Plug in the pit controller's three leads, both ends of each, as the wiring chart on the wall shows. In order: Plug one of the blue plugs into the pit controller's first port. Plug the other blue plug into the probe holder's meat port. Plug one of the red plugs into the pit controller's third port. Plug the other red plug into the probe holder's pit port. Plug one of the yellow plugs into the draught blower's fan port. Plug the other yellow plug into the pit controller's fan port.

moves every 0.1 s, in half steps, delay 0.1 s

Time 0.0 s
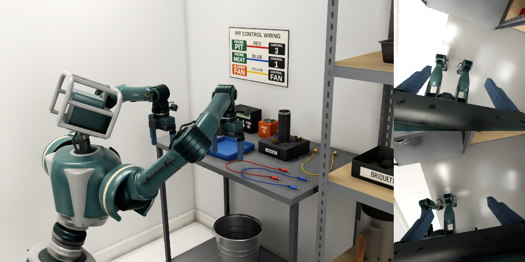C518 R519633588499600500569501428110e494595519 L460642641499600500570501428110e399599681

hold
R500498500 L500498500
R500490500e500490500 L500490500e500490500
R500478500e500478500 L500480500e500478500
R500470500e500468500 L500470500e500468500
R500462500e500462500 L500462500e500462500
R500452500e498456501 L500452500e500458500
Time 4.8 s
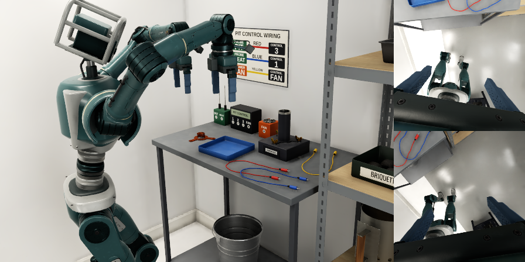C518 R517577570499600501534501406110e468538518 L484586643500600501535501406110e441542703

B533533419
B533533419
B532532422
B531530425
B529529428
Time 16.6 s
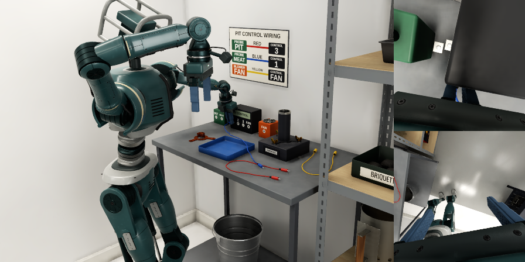C518 R501577549500600501472501404110e429538537 L535675811514598513565500424012e459599783

L510496506
L505496501
L501496497
L497496495
hold
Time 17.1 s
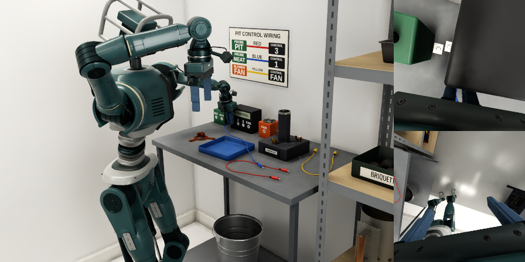C518 R501577550500600501472501404110e429538537 L535675811515598514565500424012e458599783

L497496495
hold
hold
L498494497499502498520
L501492497
L501490497500500500500
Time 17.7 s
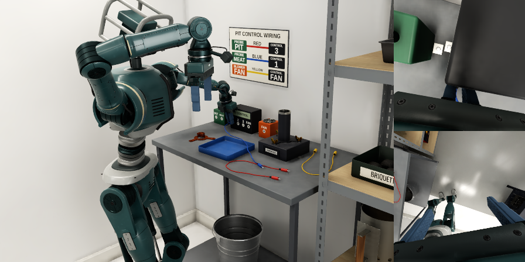C518 R501577550500600501472501404110e429538537 L535675811517598514565500424012e457599783

L497494499
L489484493
L475466482e463508496
L459446466
L447432457499500498506
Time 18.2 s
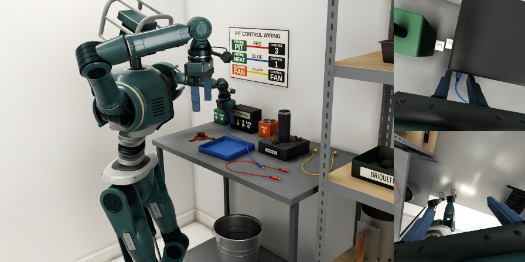C518 R501577550500600501472501404110e429538537 L532670809516598514565500424032e453599782

L436430450
L430434444498500501506e423500480
L435444445e434502479
L445456454e444498480
L455468464e459498482
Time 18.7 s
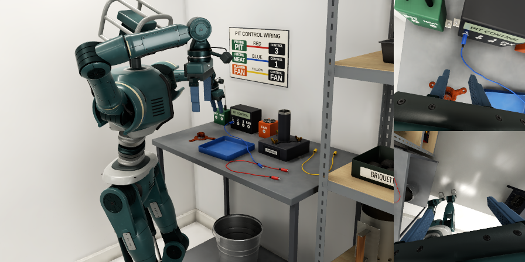C518 R501577550500600501472501404110e429538537 L516653795517597514565499424040e433599778

L469480474
L485490486
hold
hold
hold
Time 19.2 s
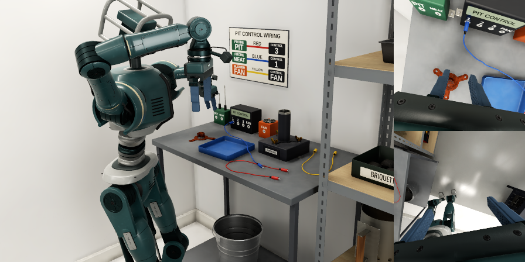C518 R501577550500600501472501404110e429538537 L509647789517598514565499424040e426599775

B500500504
B500500517
B500501534
B500502550
B500502560
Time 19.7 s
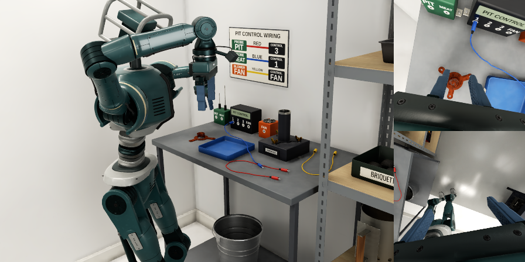C518 R506577553500600501477501403110e435538537 L502647793516598514569499427040e420599774

B500502564
B500502562
B500502555
L500500500 B500501543
B500500526
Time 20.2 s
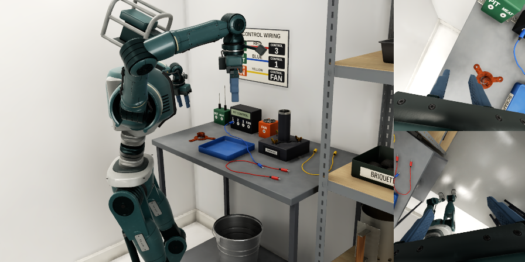C518 R527577574499600501500501400110e461538542 L469647807513598517583499444040e393599770

hold
hold
hold
hold
hold
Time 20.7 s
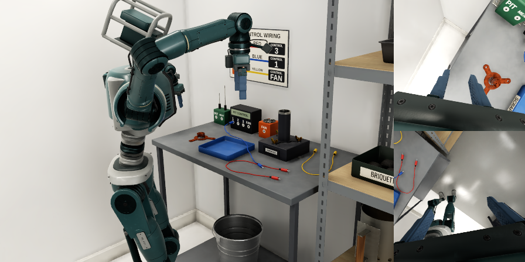C518 R531577578499600501504501400110e467538543 L462647808512598518586499448040e388599768

hold
L516502476500496500500
L536502451501492502500
L554504426499478503500e534500531
L565506413498460501500e551500544
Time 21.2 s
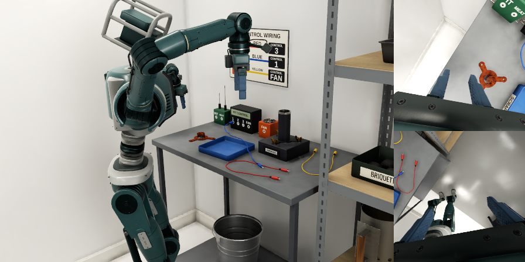C518 R531577578500600501504501400110e467538543 L468648801510598519588500453040e389598769

L566506410498442501500e572498555
L561506415497428499497e590492558
L558504422497422499500e602490556
L554504426497422499500e612484548
L554506426497422499500e618478539
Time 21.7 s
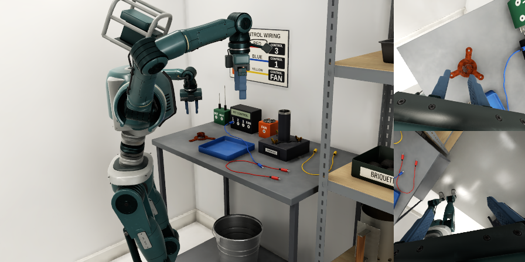C518 R531577578500600501504501400110e467538543 L485649779498598521599500511037e411597784

L554506426497420499500e618474530
L553506429497422499500e615476518
L553506429497420499497e612476508
L553506429498420501500e604476499
L553506429498422501500e597476492
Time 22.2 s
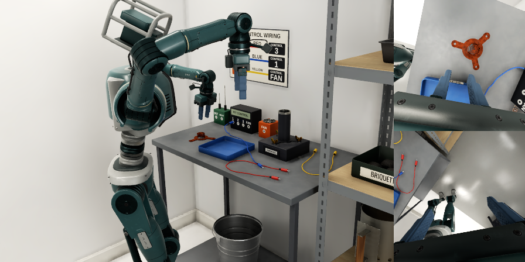C518 R531577578500600501504501400110e466538543 L500651759484598514567500575034e442590791

L553506429497422499500
L553506429499422498500
L553506429499420498500
L552506430497422499500
L553508429498422501500
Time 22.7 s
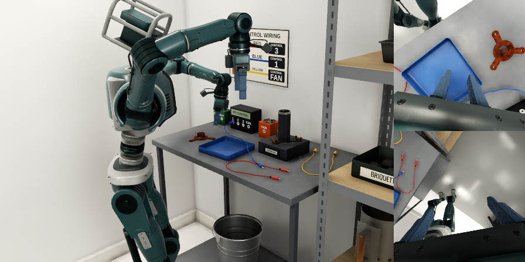C518 R531577578500600501504501400110e467538543 L514653740479598500500500600034e467586787

L553508429500422500500e562490471
L551510428500422500500
L552508430499422498500
L552510430497422499500
L552510430498422501500
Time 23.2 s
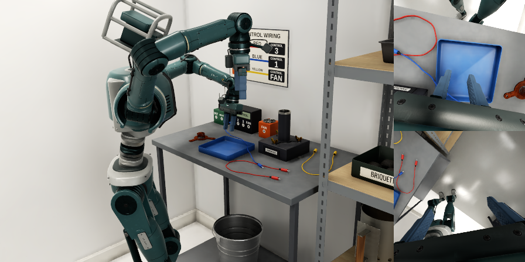C518 R531577578499600501504501400110e467539544 L529655721485598487433500574034e483584779

L550512431500422500500
L552514430500422500500
L551516428498422501500
L552518427498422501500
L557522420500424500500
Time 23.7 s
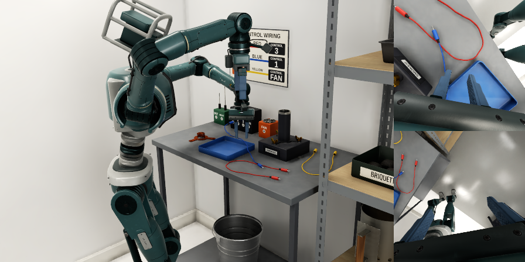C518 R531577578500600501504501400110e467539544 L543659702497598480401500511034e496585769

L560528416500432500500
L555536424500450500500
L548540435500466500500
L531542458500482500500
L516536479
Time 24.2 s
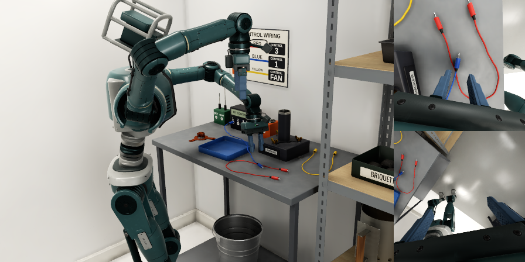C518 R531577578499600501504501400110e467539544 L557668682507598482407500464034e511589750

L508522493499498498500
L502508499
hold
hold
L503526498506500503500
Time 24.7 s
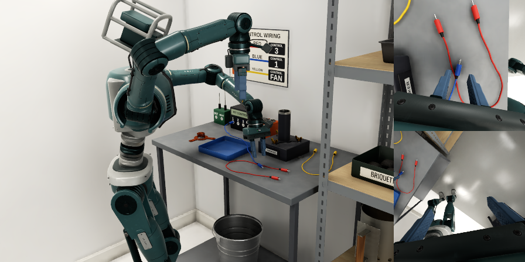C518 R531577578499600501504501400110e467539544 L559672680508598482408500462034e512592746

L506550494510500506500
L504554495
L502544499
L500526500
hold
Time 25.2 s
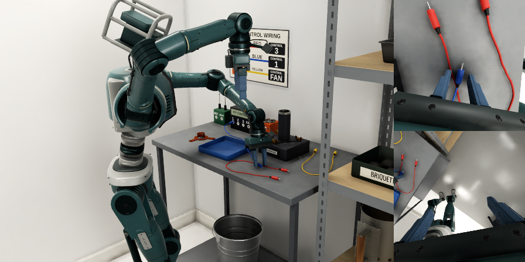C518 R531577578499600501504501400110e467539544 L560684680505599486407499462034e514598741

hold
L500502500500500500466
hold
hold
hold
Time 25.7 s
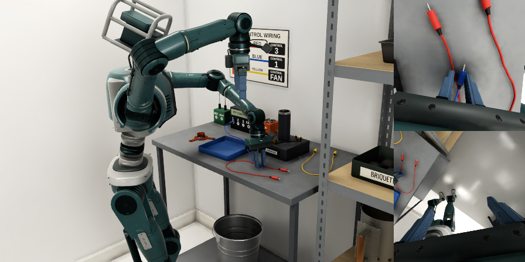C518 R531577578499600501504501400110e467539544 L560684680506599486408500462018e514598741

hold
hold
hold
hold
L495476508
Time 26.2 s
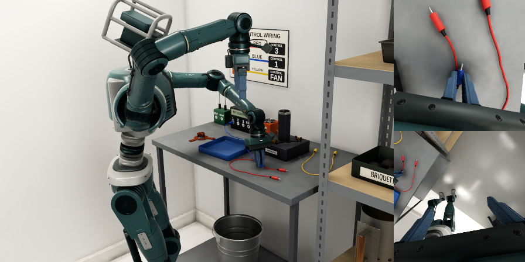C518 R531577578499600501504501400110e467539544 L560684680506599486408500462012e514598741

L490450518500506500500
L480432544500522500500
L466430569500538500500
L462440581502558499500
L462458581502572499500
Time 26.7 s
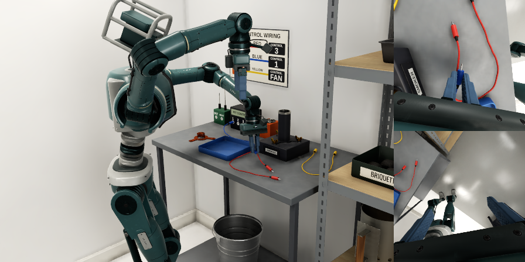C518 R531577578499600501504501400110e467539544 L554669691503599485402500482012e509591752

L465472579500578500500
L468478575500578500500e462488546
L470482571502578499500
L469486569502578499500
L470490571502580499500
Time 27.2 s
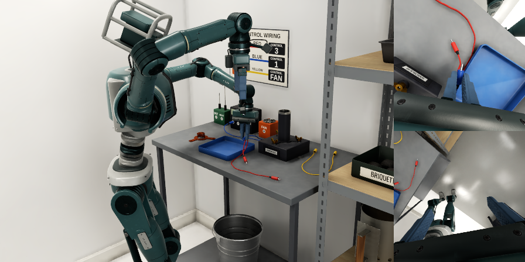C518 R531577578499600501504501400110e467539544 L544662711492599487415500552012e498587767

L470490571502580499500
L470492571502578499500
L470494571502578499500
L471496573503580501500e461494528
L471498573503580501500e461492525
